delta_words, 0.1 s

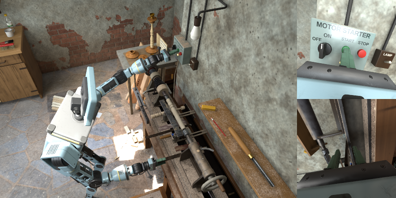R 107 1591 874, 95 0 30, 1 100 0, 40. L 223 1132 1629, 93 -21 32, 33 1 -95, 0. Base. Camera 2450, 0 72 69, 100 1 0

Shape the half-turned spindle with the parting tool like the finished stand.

R right 19 away 7 tipaway 0 L right 4 up 2 away 2 tipaway 0 open 1 B500500500
